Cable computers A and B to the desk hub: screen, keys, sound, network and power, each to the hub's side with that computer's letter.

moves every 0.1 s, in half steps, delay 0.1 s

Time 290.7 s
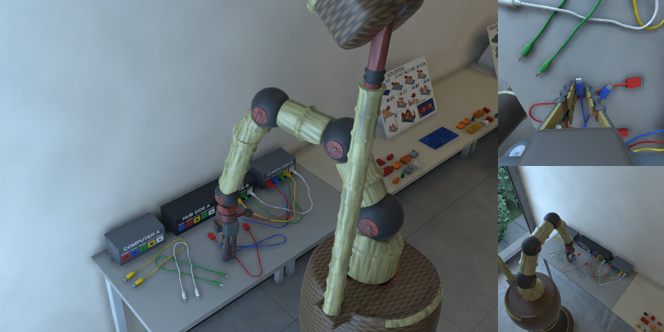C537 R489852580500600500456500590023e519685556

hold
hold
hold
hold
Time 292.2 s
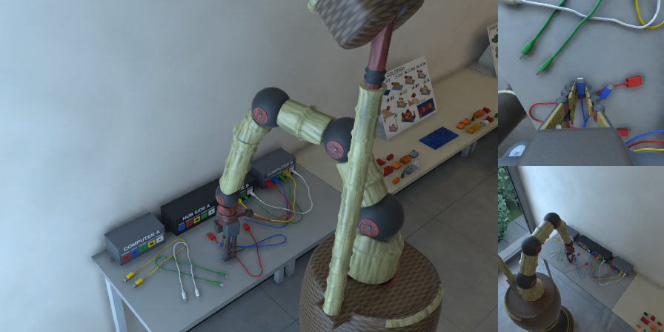C537 R489852580500600500456500590019e519685556

R512500503500500500490
R512500503
hold
hold
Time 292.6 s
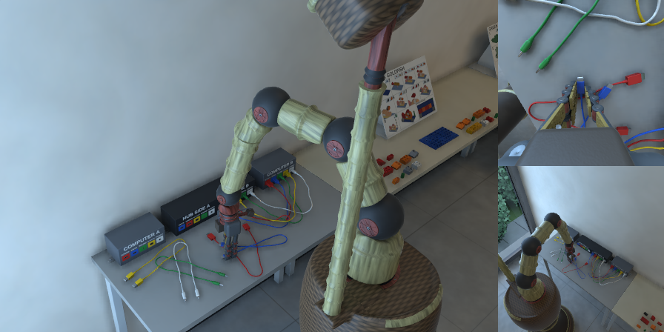C537 R490852580501600500456500590016e520684557

hold
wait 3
R505478502
R506454504
R496422511501500502500
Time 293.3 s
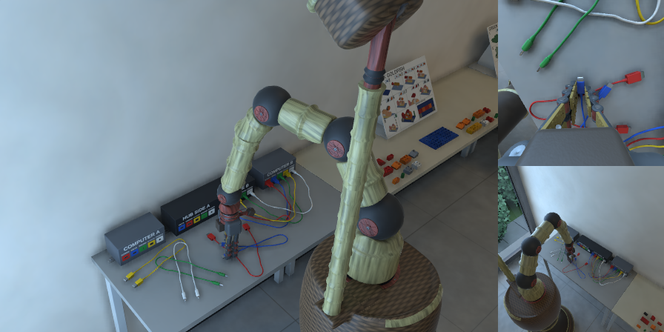C537 R491850580501600500456500590015e520684557

R490402513500498500500
R483388516500490500500
R486388513499480498500
R488388512500470500500
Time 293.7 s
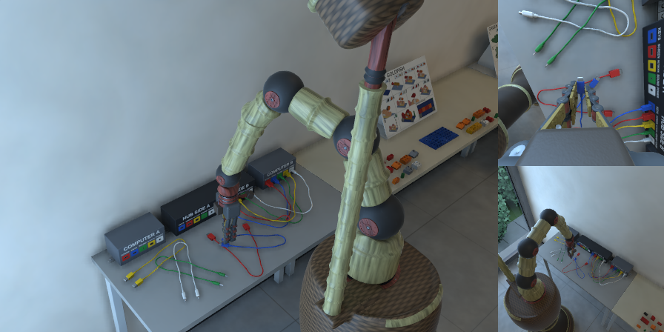C537 R488831583500600500452500588015e527671553

R493392510499464498500
R495392509500462500500
R497394508499462498500
R497392508499462498500
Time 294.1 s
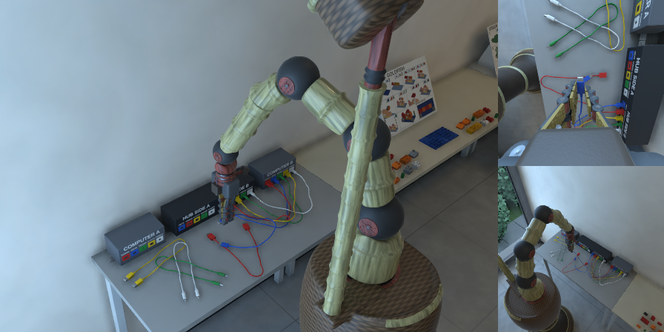C537 R486810585500600500432499574015e535657547

R495392509499460498500
R495394509500460500500
R495394509500460500500
R497394508499462498500
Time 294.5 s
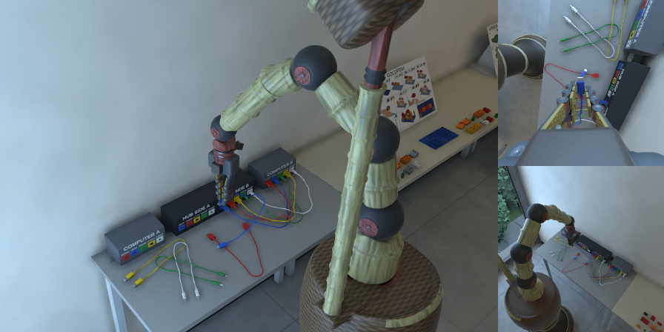C537 R485789587500600500415500552015e543647540

R497392508499462498500
R497394508500462500500
R495394509500460500500
R495394509500460500500
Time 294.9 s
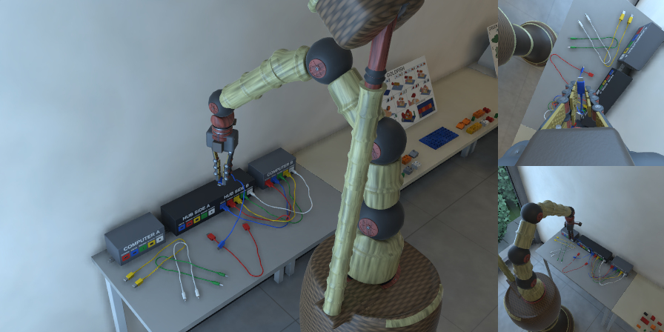C537 R483768588500600500404500528015e551639535

R495394509499462498500
R497396508499462498500
R497394508500462500500
R497394508500462500500
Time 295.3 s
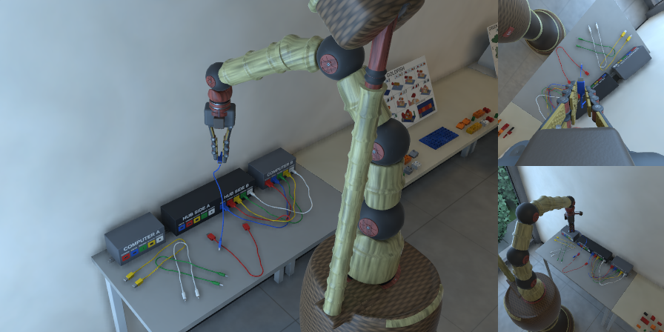C537 R482748590500600500400500501015e556634531

R497394508500462500500
R497400508500464500500
R498410505500466500500
R498424505500472500500
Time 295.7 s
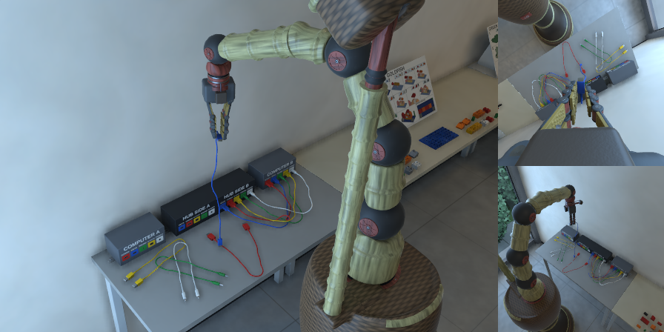C537 R481728592500600500403500475015e560631528

R500440504500478500500
R503466501
R503484501500496500500
R504496498
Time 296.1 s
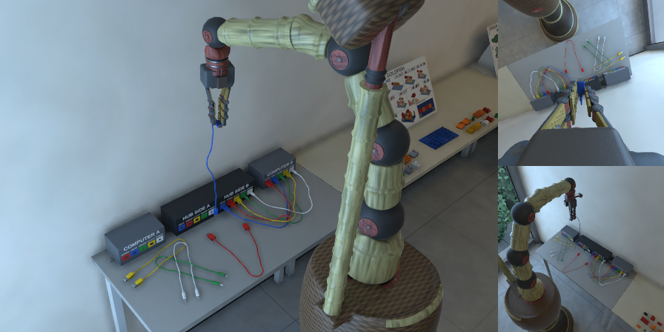C537 R480718593500600500407500463015e561630527

hold
hold
hold
hold
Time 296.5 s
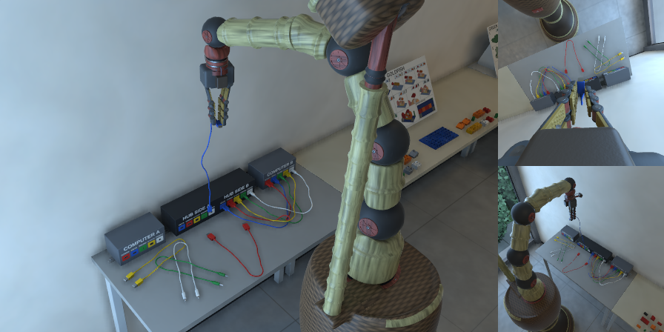C537 R480718593500600500407500463015e561630527

R506498499
hold
hold
hold
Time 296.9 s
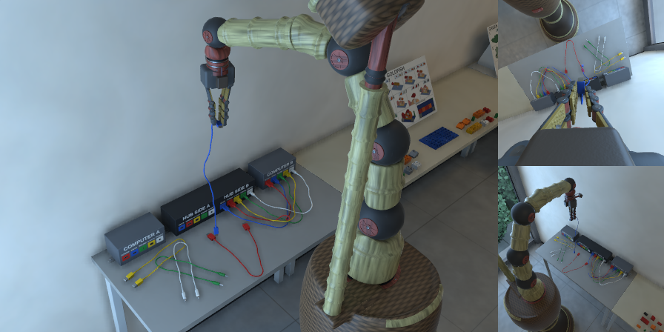C537 R480718593500600500407500463015e561630527

R504496498
R512496503
R531496511
R547498519500498500500
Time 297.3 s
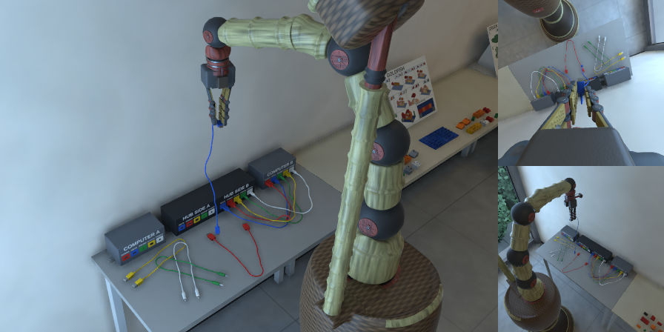C537 R481718593500600500407500463015e561630527

R553504522
R546512519
R524520509
R516524506502498499500
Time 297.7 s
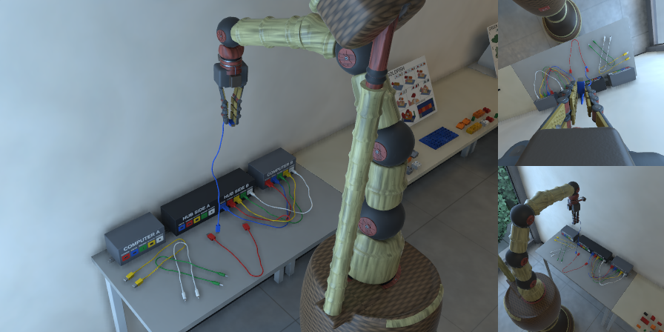C537 R490720597499600500408499462015e565629526

R526528510
R545532517
R553534522500498500500
R551534511500504500500
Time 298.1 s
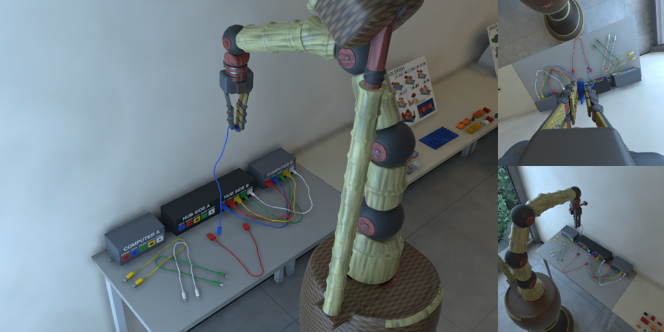C537 R495727600500600500408500461015e567629527

R535532485500518500500
R523530462502530499500
R515528450502536499500
R512528453500540500500
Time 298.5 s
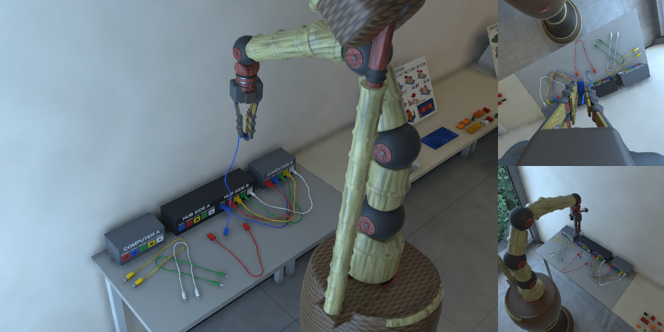C537 R501734597500600500404500474015e570628525

R510524463498540501500
R507518471498540501500
R504518474500540500500
R500516474500540500500
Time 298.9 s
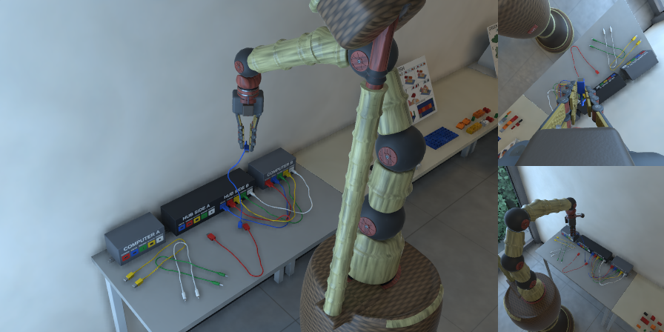C537 R503739589500600500400500502015e572628521

R500516474500540500500
R498514475499540503500
R498516475499538503500
R496518476500538500500
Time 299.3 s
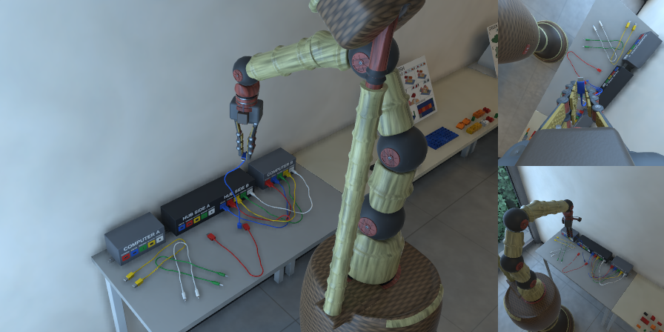C537 R502743584500600500404500529015e572628520

R493522475500540500500
R489524474500540500500
R486526473499540503500
R484526474499540503500
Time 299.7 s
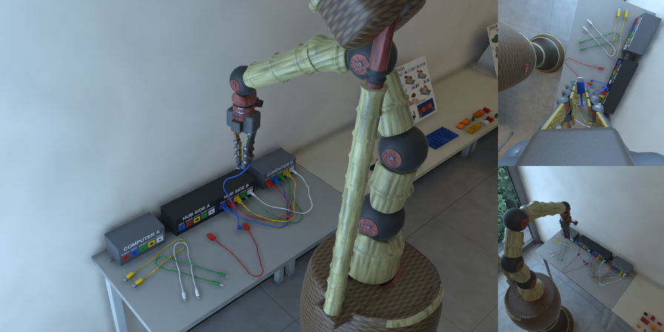C537 R499748579501600500416501554015e571628520

R484528474501540502500
R481530476500540500500
R475534474498538501500
R469538474498538501500
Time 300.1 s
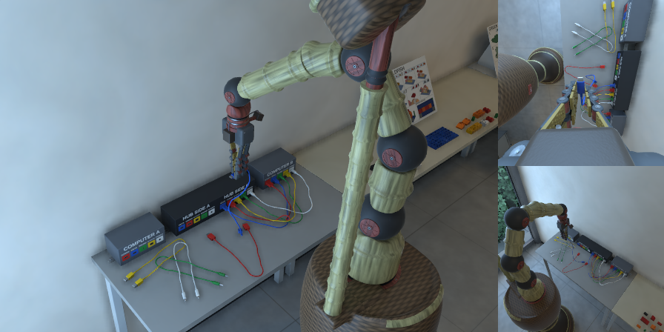C537 R495754574501600500434500575015e568630520

R465542474501540502500
R456550474501540502500
R446558471499538503500
R435568472499534503500
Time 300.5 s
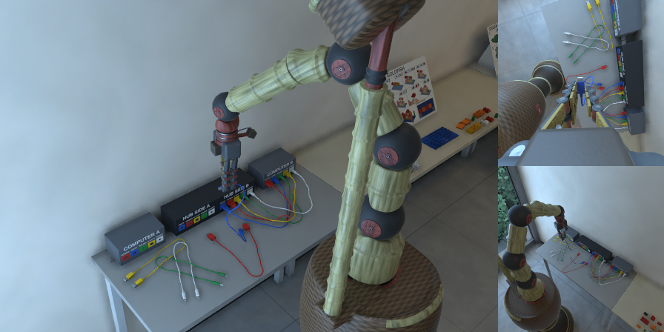C537 R487764569501600500457500590015e560633522

R427574473501526502500
R423576475501518502500
R422576475499510503500
R422576477499506503500
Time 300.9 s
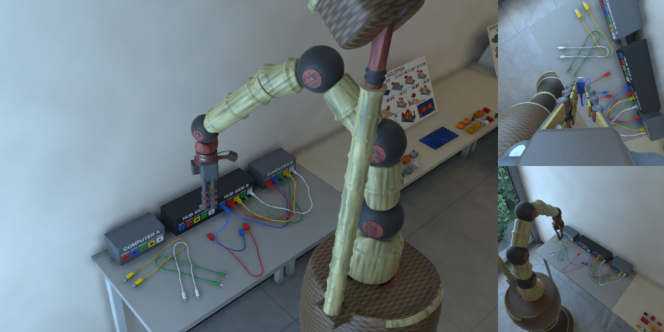C537 R472780564501600500473500596015e545640527

R422578477499504503500
R423578479501506502500
R421576480502508504500
R420576483502516504500
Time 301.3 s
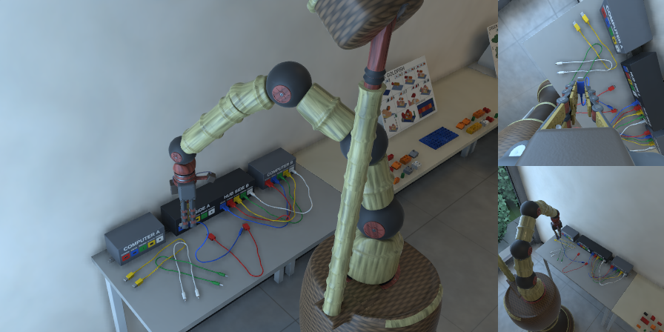C537 R456796559502600500478500597015e528652529

R422576486500524504500
R426572491499532503500
R433566497499536503500
R441558500501538502500
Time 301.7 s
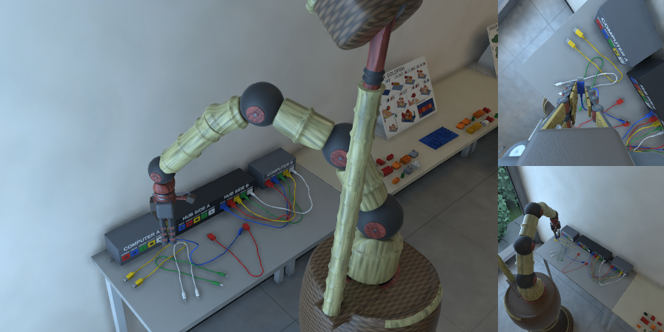C537 R440812557502600500496500600015e513667531

R451548504502540504500
R458542508502540504500
R463538510499540503500
R464536512499540503500
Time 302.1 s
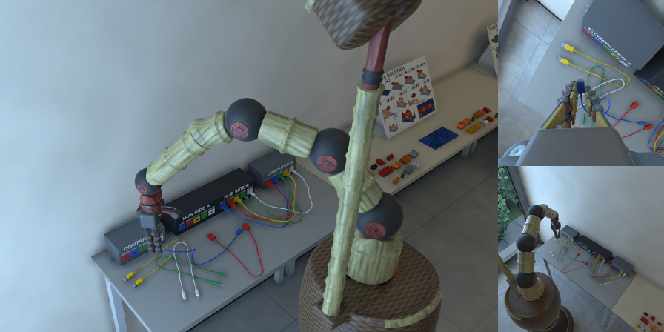C537 R430823557501600500523500597015e503679532

R466534513501540502500
R471532515501540502500
R476530515501540502500
R475526518501540502500
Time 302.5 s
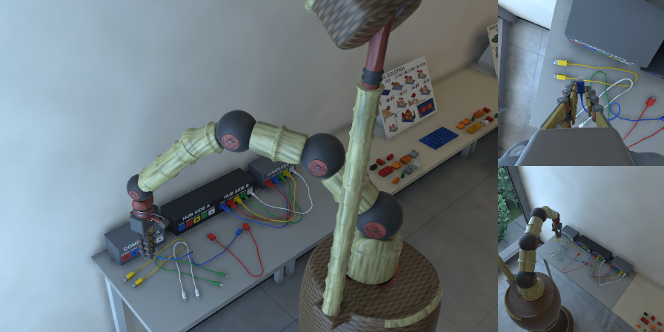C537 R423830560501600500549500587015e498689534

R478526519501538502500
R476532519501536502500
R475540522501534502500
R476542524501526502500
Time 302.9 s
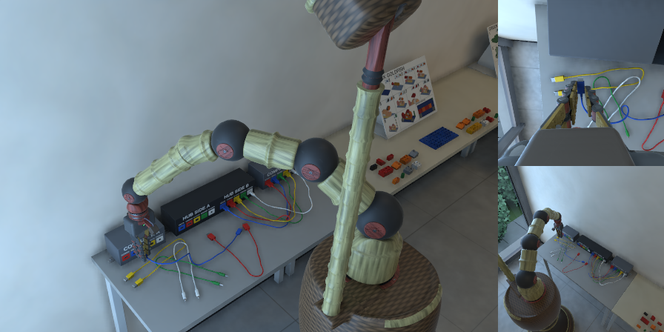C537 R417837564501600500570500571015e494698536

R483540521501514502500
R489526516
R498510505
hold
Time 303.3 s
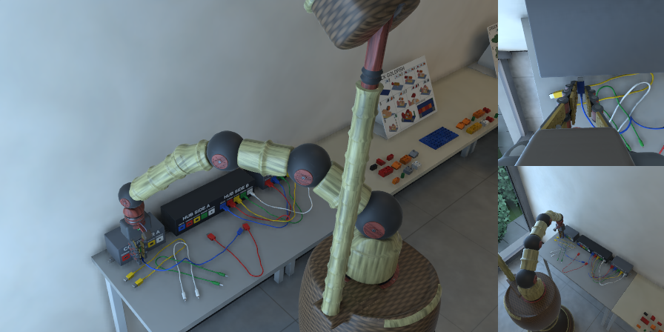C537 R413845568501600500577500564015e491708539

hold
hold
R502498499
R501498502
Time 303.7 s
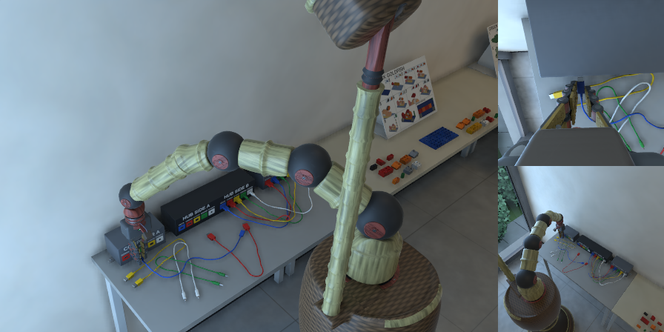C537 R413845568500600500576500565015e491709539

R499498503
R496496506
R494494511
R491494515
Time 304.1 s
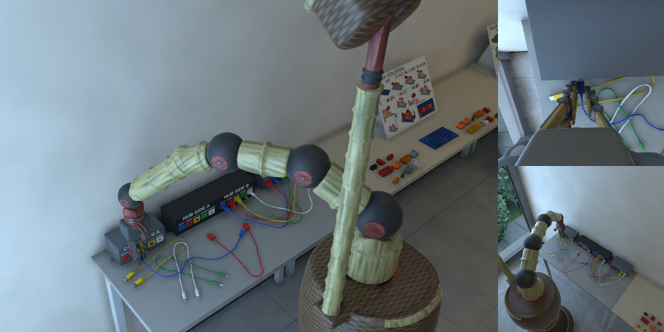C537 R412845568500600500576500565015e491710539

R489494516
R488496516
R482490523
R483490525
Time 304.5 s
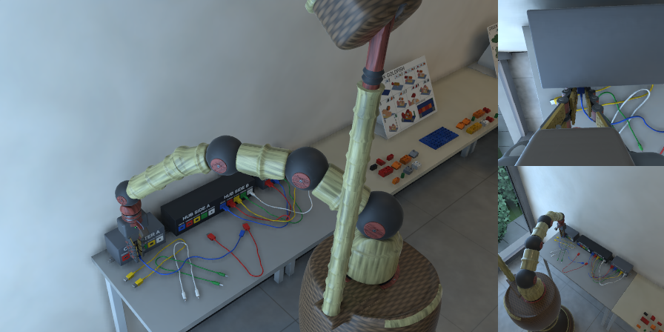C537 R410845571502600499576499565015e490713540

hold
R488492516
R496494506
R502494499
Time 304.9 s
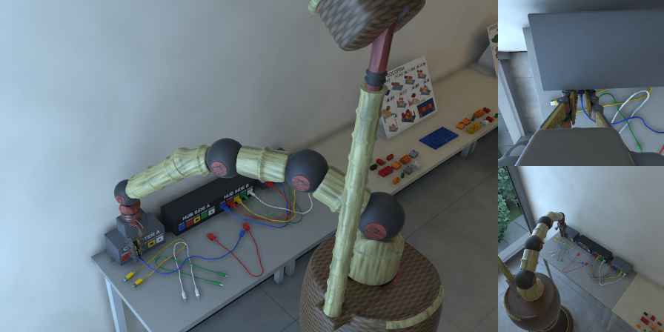C537 R410845571502600499576499565015e489716541

R505494498
R507494497
hold
hold
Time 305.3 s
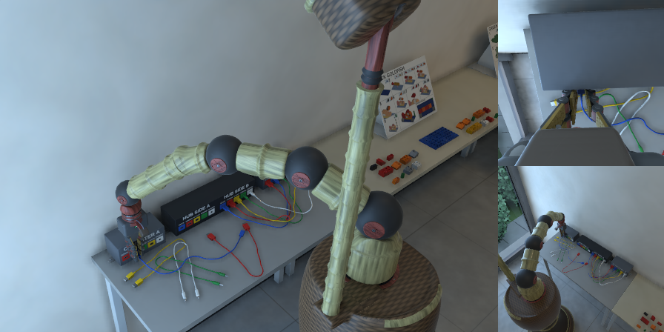C537 R410845571500600500576500565015e490713541

R505494498500500500510
R505494498500500500506
hold
hold
hold
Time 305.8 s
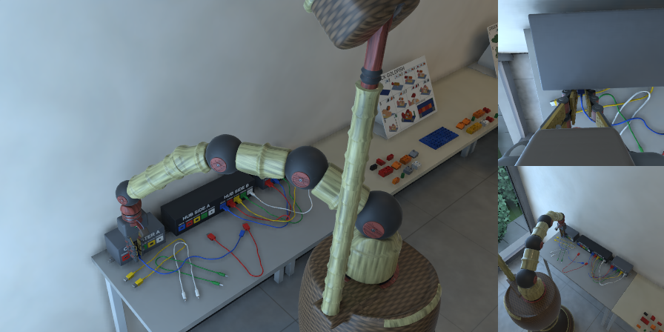C537 R410845571500600500576500565016e490713540

R504496498
R507488501500502500500
R513472505500504500500
R530454513500512500506
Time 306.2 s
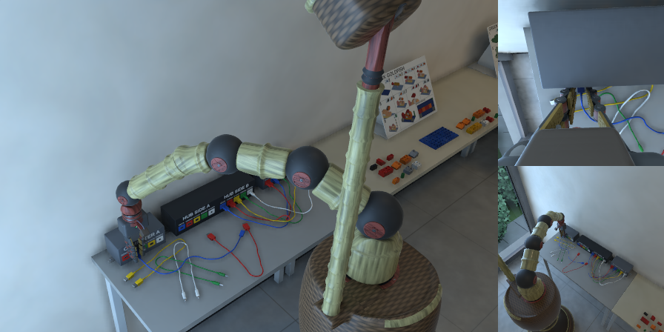C537 R410845571500600500576500564021e490712540

R561448524500522500500
R589458533500528500500
R604476538498530501500
R609492540498532501500
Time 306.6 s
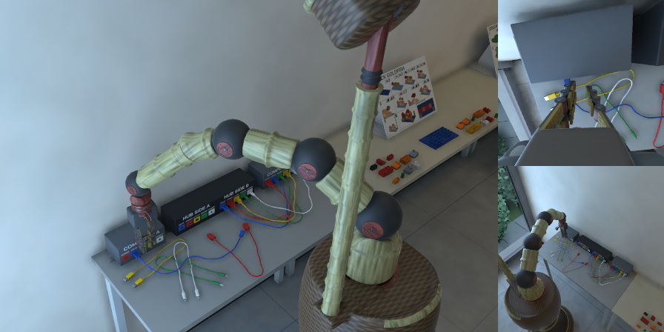C537 R420837575500600500584500554021e496699543

R609498540499534498500
R609498540499534498500
R609496540499532498500
R612496541500532500500
